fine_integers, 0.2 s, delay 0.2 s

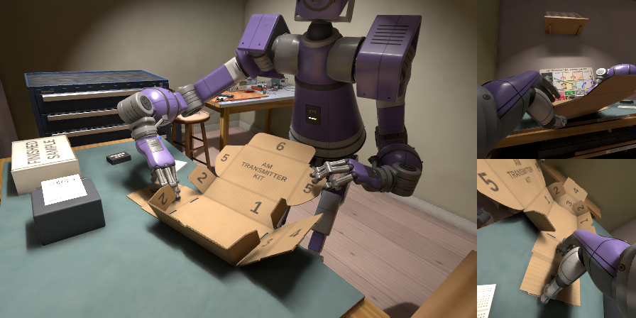R 498 -210 30, 1 -2 -100, 18 98 -2, 96, tips 15 -13 123, 21 106 124, 4 106 126, -12 107 121. L 302 143 94, 47 -75 -47, -65 7 -75, 42, tips 15 -18 125, 23 -75 125, 6 -75 126, -10 -40 66. Base. Camera 917 334 419, -74 -53 -41, -60 80 5
49813,-20983,3021,2763,31222,-274,9600,1540,-1265,12288,2127,10634,12399,388,10604,12556,-1248,10722,12125,30173,14312,9387,-14063,22911,-16061,4179,1482,-1823,12465,2336,-7517,12520,626,-7487,12565,-1012,-4036,6577,0,0,0

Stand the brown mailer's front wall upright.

49771,-21000,2227,2783,31329,-775,9600,1604,-1333,12292,2130,10635,12418,291,11019,12553,-1258,10719,12130,28856,16901,11174,-14067,23099,-15942,4179,1487,-1861,12462,2332,-7522,12518,622,-7493,12561,-1014,-4035,6587,-6,11,1
